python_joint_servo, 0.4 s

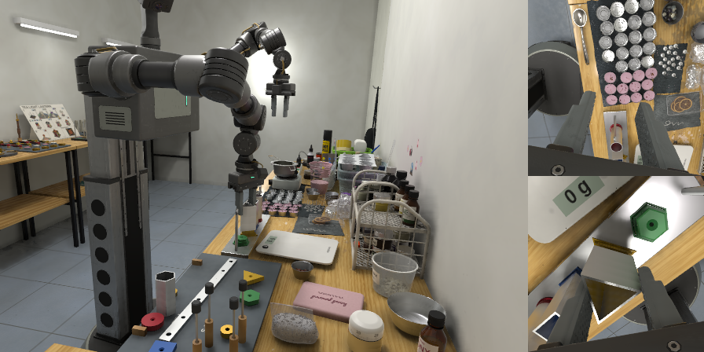R joints 93 8 -116 109 -65 -6 32, 428 -73 102, 0 1 -100, -39 -92 -1, 43. L joints 146 49 -131 129 -72 29 -118, 400 350 370, 0 0 -100, 98 -18 0, 40. Torso joints 759. Base. Camera 803 -1037 461, -31 92 -24, 95 32 4
right.servo_j([1.617, 0.139, -2.020, 1.908, -1.127, -0.101, 0.561])
right.gripper.move(0.043)
left.servo_j([2.546, 0.854, -2.288, 2.254, -1.263, 0.508, -2.067])
left.gripper.move(0.040)
torso.move(0.759)
base.move(0.000, 0.000, 0.000)

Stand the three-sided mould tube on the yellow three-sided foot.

right.servo_j([1.601, 0.137, -2.028, 1.894, -1.120, -0.114, 0.549])
right.gripper.move(0.033)
